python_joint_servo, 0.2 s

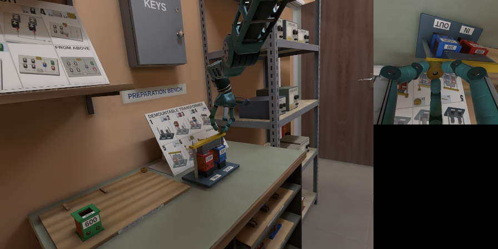R joints 43 52 38 -22 -81 -110, 478 -382 996, 10 26 -96, 35 89 28, 25, tips 0 -22 153, 17 10 153, -19 11 153. Torso joints 826. Base. Camera 30 383 1203, 63 -75 -20, -78 -62 -11
arm.servo_j([0.759, 0.900, 0.659, -0.388, -1.407, -1.919])
arm.gripper.move(0.025)
arm.move_thumb(0.000, -0.022, 0.153)
arm.move_index(0.017, 0.010, 0.153)
arm.move_middle(-0.019, 0.011, 0.153)
torso.move(0.826)
base.move(0.000, 0.000, 0.000)

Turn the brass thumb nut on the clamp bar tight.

arm.servo_j([0.760, 0.909, 0.640, -0.408, -1.613, -1.422])
arm.gripper.move(0.009)
arm.move_thumb(0.000, -0.009, 0.147)
arm.move_index(0.005, 0.002, 0.146)
arm.move_middle(-0.007, 0.004, 0.146)
